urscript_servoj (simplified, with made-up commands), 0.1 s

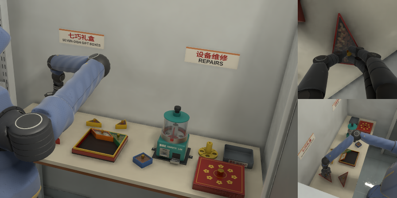R joints 100 -7 -109 70 -68 13 114, 822 281 54, 7 9 -99, 57 81 11, 1, tips 0 -12 177, 15 11 179, -15 11 178. Torso joints 645. Base. Camera -620 -935 1012, 84 36 -41, 42 -90 8
servoj([1.7382, -0.1194, -1.8973, 1.2245, -1.1939, 0.2190, 1.9908])
rq_move(253)
set_thumb([0.000, -0.012, 0.177])
set_index([0.015, 0.011, 0.179])
set_middle([-0.015, 0.011, 0.178])
set_torso([0.645])
set_base([0.000, 0.000, 0.0000])

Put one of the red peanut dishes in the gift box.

servoj([1.7499, -0.1167, -1.8877, 1.2284, -1.2048, 0.2260, 1.9910])
rq_move(255)
set_thumb([0.000, -0.006, 0.174])
set_index([0.015, 0.007, 0.177])
set_middle([-0.015, 0.008, 0.177])
set_base([0.000, 0.000, -0.0003])
